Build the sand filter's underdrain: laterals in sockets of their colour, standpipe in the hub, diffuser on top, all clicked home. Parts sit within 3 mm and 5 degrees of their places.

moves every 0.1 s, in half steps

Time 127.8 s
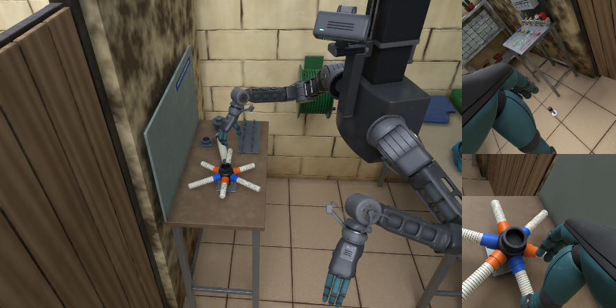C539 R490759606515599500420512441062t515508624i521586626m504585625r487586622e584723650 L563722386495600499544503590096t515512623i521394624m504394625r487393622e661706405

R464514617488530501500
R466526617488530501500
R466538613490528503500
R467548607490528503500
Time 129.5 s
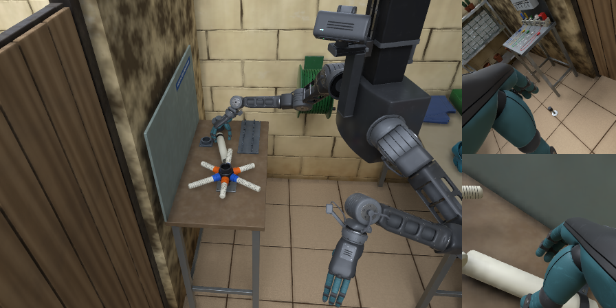C539 R475792650504597476402500482062t515508624i521586626m504585625r487586622e581730643 L562722386495600499544503590096t515512623i521394624m504394625r487393622e661706405

R496544481504498500500
R498550482
R500546486t500503500i500497500m500497500r501497500
R501538488
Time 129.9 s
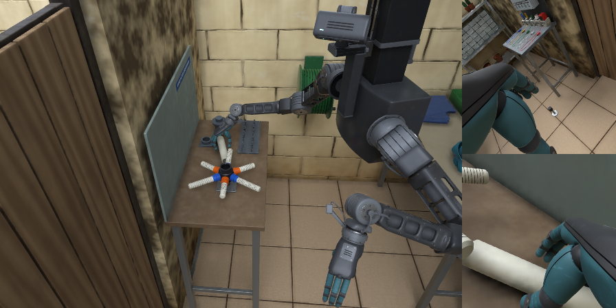C539 R475802646504597477402500482060t515510624i521584626m504584625r487584622e579732639 L563722386495600499544503590096t515512623i521394624m504394625r487393622e661706405

R501528492t500514500i500490499m500488500r500488500
R500514496i500489500m500488500r500488500
R500504498t500511500i500488500m500488500r500488500
R500502500t500497500i500495500m500495500r500495500
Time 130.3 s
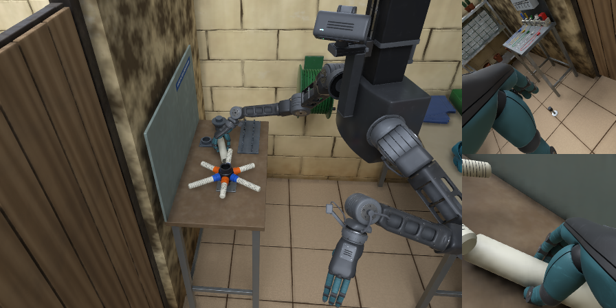C539 R475804646504597477402500482039t515519625i521573626m504572626r488572622e578733638 L562722386495600499544503590096t515512623i521394624m504394625r487393622e661706405

Rt500499500i500499500m500499500r500499500
Rt500510498i500496499m500499499r500499500
Rt501521496i500491498m500497499r500497499
R500502500t502524494i500488497m500495498r500496499
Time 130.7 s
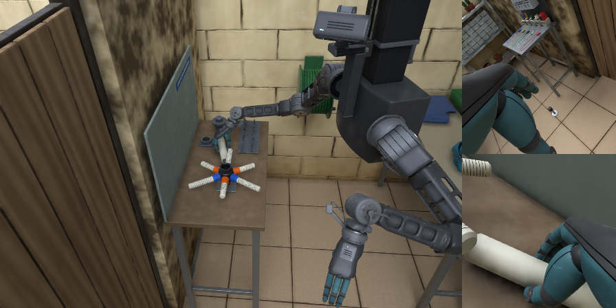C539 R475805646504597477402500482037t515520624i521572625m504572626r487571622e578733638 L562722386495600499544503590096t515512623i521394624m504394625r487393622e661706405

Rm500494498r500495499
Rt501523495i500486497m500492498
R494492503
R483478510m500493498
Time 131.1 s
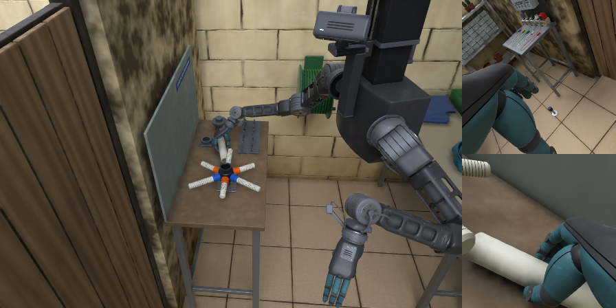C539 R474804646504597477402500482036t516520624i521571625m504571625r487570622e577733637 L563722386496600499544503590096t515512623i521394624m504394625r487393622e661706405

R472454517502498500500
R466426518502496500500
R469402510503488506500
R476386497507476513500
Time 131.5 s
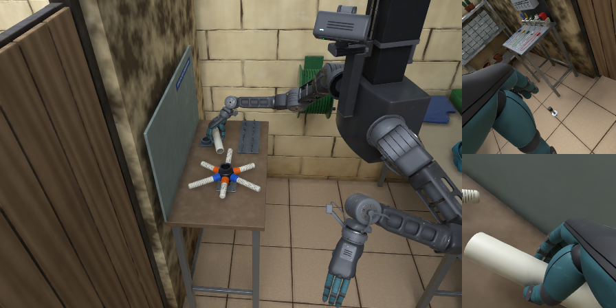C539 R468787648502598479403497475036t516520624i521571625m504571625r487570622e574729641 L562722386495600499544503590096t515512623i521394624m504394625r487393622e661706405

R490384483512464522500
R499390474515458528500
R508402469516456532500
R512408465518456536500
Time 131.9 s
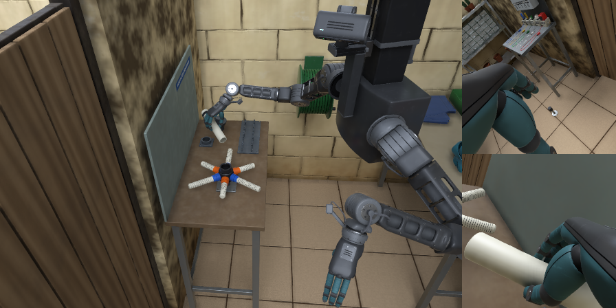C539 R467764643486598490418482445036t516520624i521571625m504571625r487570622e579725647 L563722386495600499544503590096t515512623i521394624m504394625r487393622e661706405

R515410459519458541500
R516412454521462543500
R518414448521466545500
R519418444521468545500t499523494
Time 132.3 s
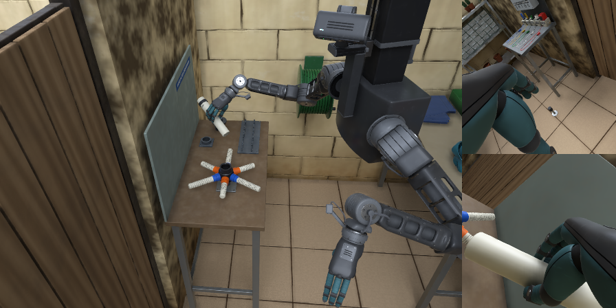C539 R470744632456590497445471421036t516520624i521571625m504571625r487570622e588726649 L563722386495600499544503590096t515512623i521394624m504394625r487393622e661706405

R522422436523470545500
R523426426523470547500
R524436416522472549500
R525446406522472549500
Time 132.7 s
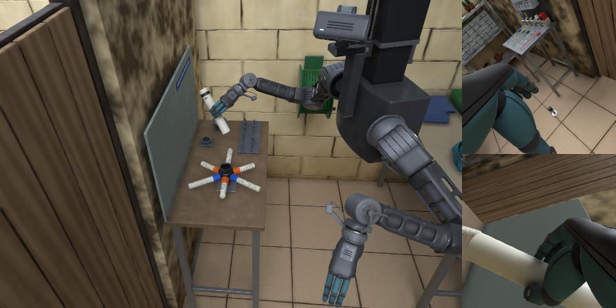C539 R474728615427569498475472407036t516520624i521571625m504571625r487570622e595730646 L563722386495600499544503590096t515512623i521394624m504394625r487393622e661706405

R529464395525472547500
R530490385525474547500
R530522387523474545500
R529556397524472539500
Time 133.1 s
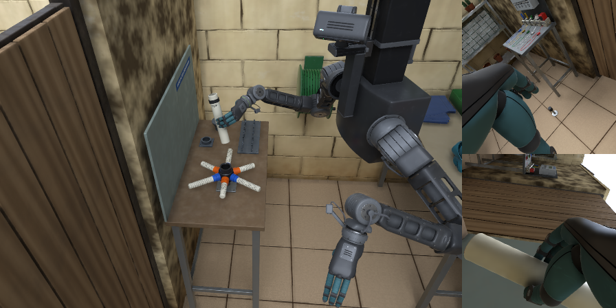C539 R480728591409541492503485401036t516520624i521571625m504571625r487570622e603737639 L563722386496600499544503590096t515512623i521394624m504394625r487393622e661706405

R522578416522474533500
R515588439519478526500e526522465
R511582461514484518500
R505564478509492509500
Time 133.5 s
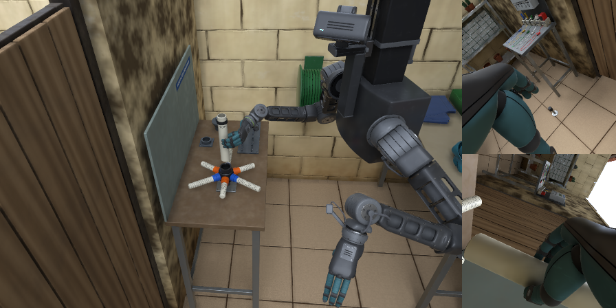C539 R483745578405526483518499402036t516520624i521571625m504571625r487570622e609741632 L563722386496600499544503590096t515512623i521394624m504394625r487393622e661706405

R501540492504496502500
hold
R500502502
hold
hold
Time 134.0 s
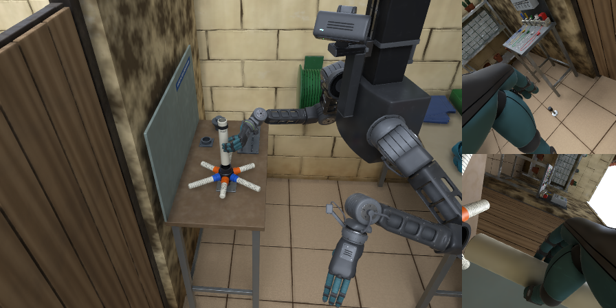C539 R483749578405526482519500402036t516520624i521571625m504571625r487570622e609742630 L563722386495600499544503590096t515512623i521394624m504394625r487393622e661706405

R498514498502500504500
R495526495503500506500
R497528496
R498520498
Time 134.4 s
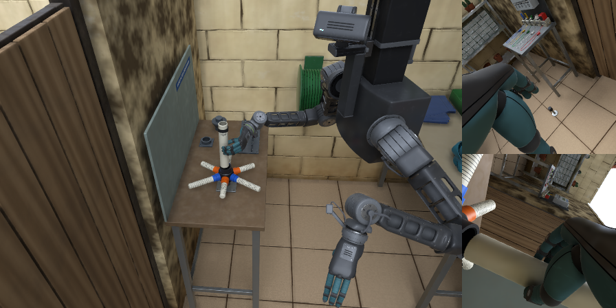C539 R483753577404524482519502402036t516520624i521571625m504571625r487570622e609743628 L563722386495600499544503590096t515512623i521394624m504394625r487393622e661706405

R500520500
R500522500
R500526500
R502534502
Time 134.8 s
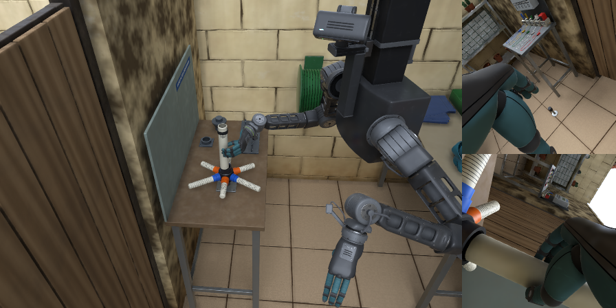C539 R482756577404522482519501402036t512521624i521571625m503571625r487571622e610744626 L562722386495600499544503590096t515512623i521394624m504394625r487393622e661706405

R504532502
Rt508523495m501492498
R502522500
hold
R502518500
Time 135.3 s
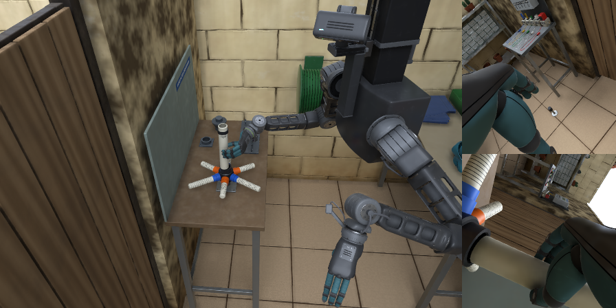C539 R482757577404522482518501402036t507521624i521572625m504571625r487571622e610744625 L562722386495600499544503590096t515512623i521394624m504394625r487393622e661706405

R502504500
R502490502
R502474502
R500462500t505523495m500493498
